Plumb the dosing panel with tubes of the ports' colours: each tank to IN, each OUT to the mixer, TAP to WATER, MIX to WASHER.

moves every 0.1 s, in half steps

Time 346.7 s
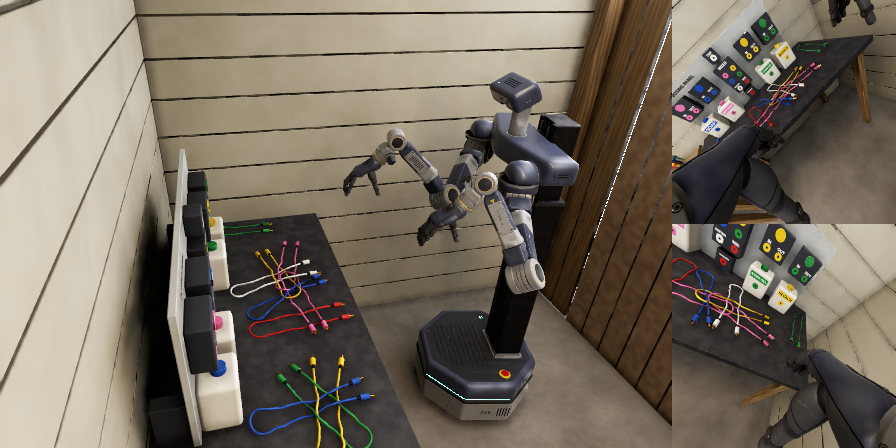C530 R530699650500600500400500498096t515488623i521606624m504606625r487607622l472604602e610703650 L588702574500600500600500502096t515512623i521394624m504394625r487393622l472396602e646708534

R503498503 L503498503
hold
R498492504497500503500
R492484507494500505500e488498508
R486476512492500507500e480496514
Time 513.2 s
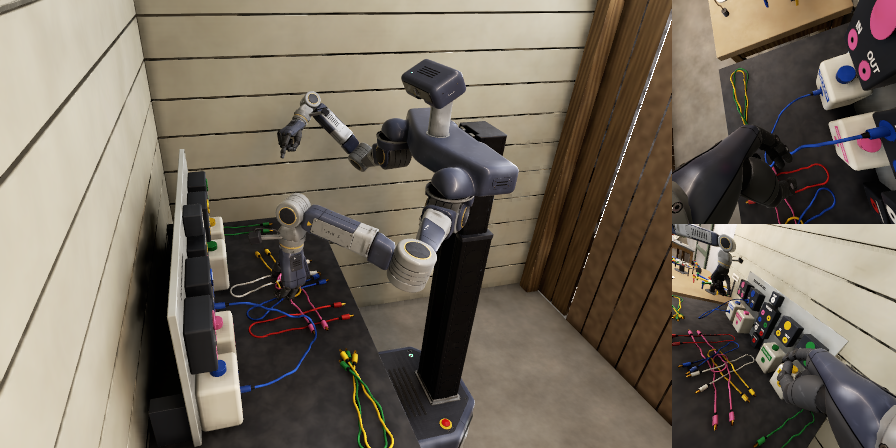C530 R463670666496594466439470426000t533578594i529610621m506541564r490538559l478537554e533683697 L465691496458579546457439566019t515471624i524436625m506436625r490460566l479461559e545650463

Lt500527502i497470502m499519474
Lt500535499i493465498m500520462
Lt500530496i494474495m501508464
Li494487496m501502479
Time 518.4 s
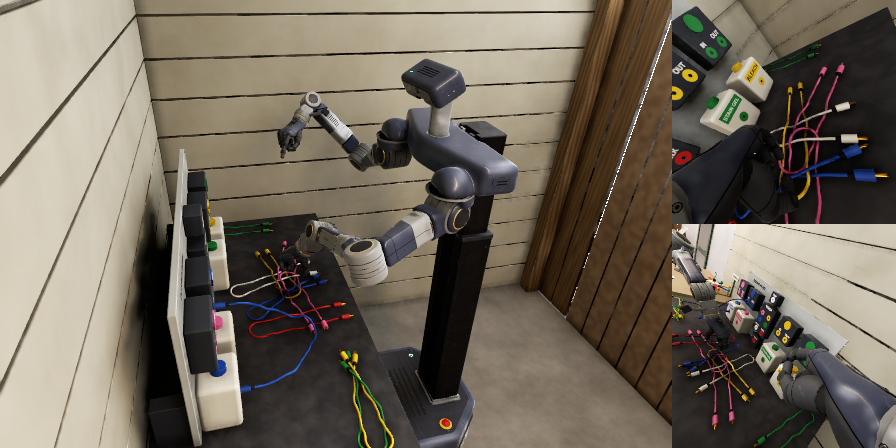C530 R463670666496594466439470427000t533578594i529610621m506541564r490538559l478537554e533683697 L472735567502600498581497442013t518473606i518433607m506457574r490460566l479461560e522662482

L501516510504524505500
L501512507503514503500e497498503
L501506504501506502500
hold
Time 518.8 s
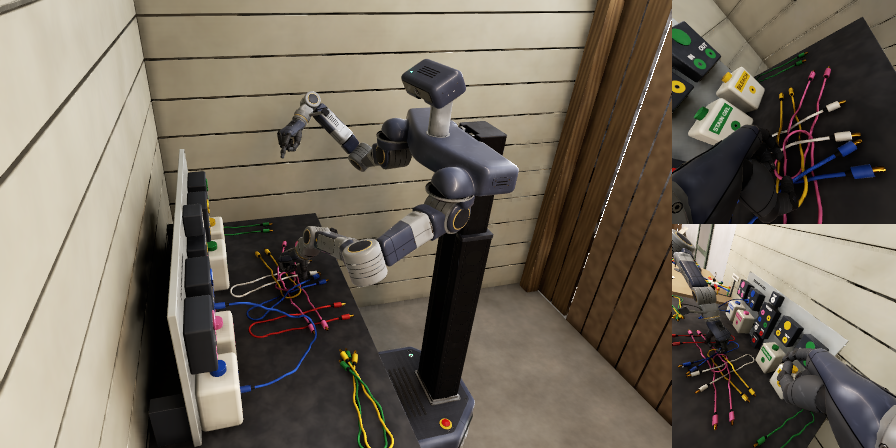C530 R463670666496594466439470427000t533578594i529610621m506541564r490538559l478537554e533683697 L472738569500600500573500432013t517473607i518433607m506457575r490460566l479461560e521662482

L504500499
hold
hold
hold
L507506505t500499499
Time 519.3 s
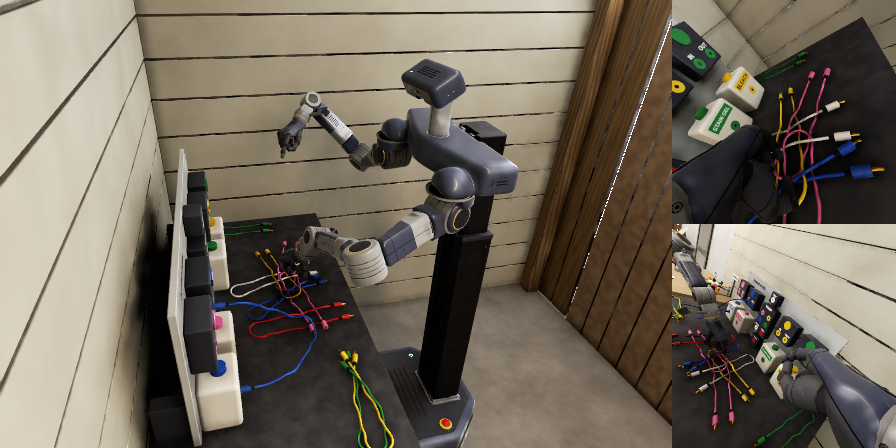C530 R463670666496594466439470427000t533578594i529610621m506541564r490538559l478537554e533683697 L472738569500600500573500432013t517473607i518433607m506457575r490460566l479461560e521662482

L513514512t500497499i500502500m500500499l500500499
L524524522t500497500i500503501m500500499
L529530528t500498500i500501500
L529534528t500499500i500502500m500500501
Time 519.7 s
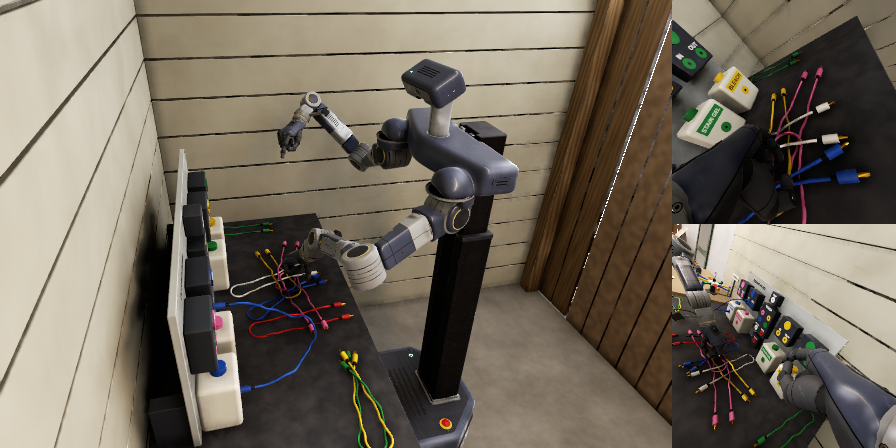C530 R463670666496594466439470427000t533578594i529610621m506541564r490538559l478537554e533683697 L476743573500600500573500432009t517470606i518435608m506457574r490460566l479461559e521668485

L528532526i500502499m500499500
L520528517i500502500m500500501
L512524508t500499499i500502499m500500499e496512511
L507522502t500501500i500500501m500500501e497508508
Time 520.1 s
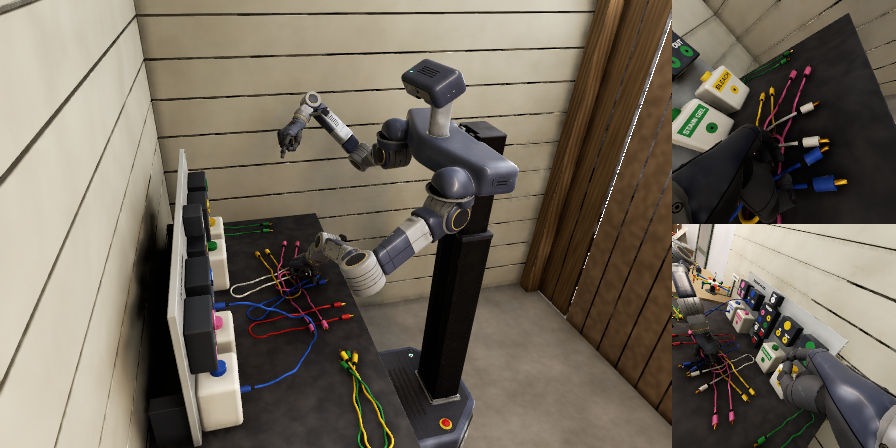C530 R463670666496594466439470427000t533578594i529610621m506541564r490538559l478537554e533683697 L480749578500600500573500432008t517470606i518437607m506457574r490460566l479461559e521674488

L502520499t500500501e500510506
L502516499t500500501m500500501e501510504
L503510500e501508504
Li500500499e501506502
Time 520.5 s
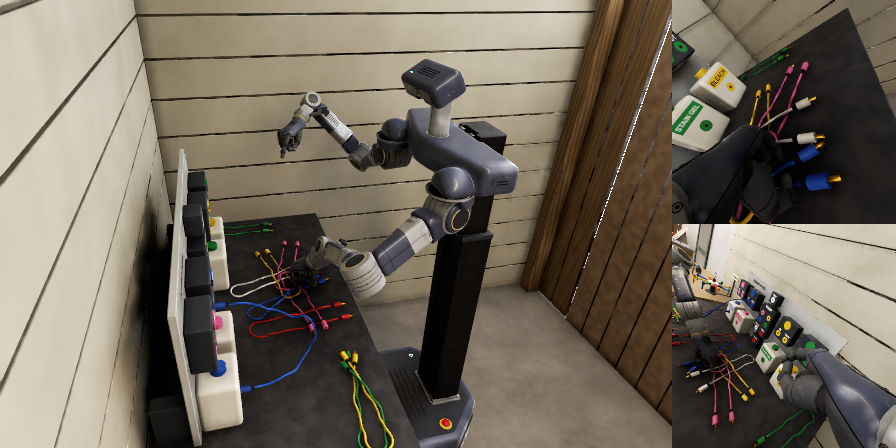C530 R463670666496594466439470427000t533578594i529610621m506541564r490538559l478537554e533683697 L480753578500600500573500432008t517469606i518436608m506457575r490460566l479461559e521676488

Lt501500500
L502500499
Lt501496500i500504500
Li500505500
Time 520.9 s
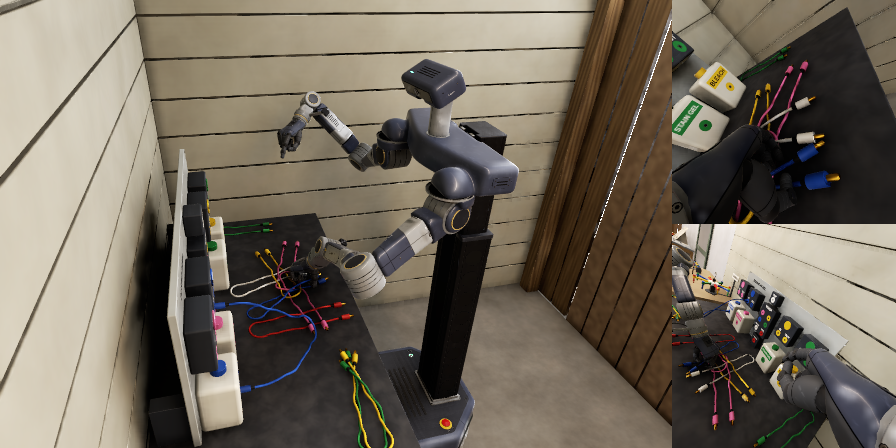C530 R463670666496594466439470427000t533578594i529610621m506541564r490538559l478537554e533683697 L480753578500600500573500432008t517469606i518436607m506457575r490460566l479461559e521676488

Lt500496500
Li501505500
Li501505500
Lt500498500i501505500
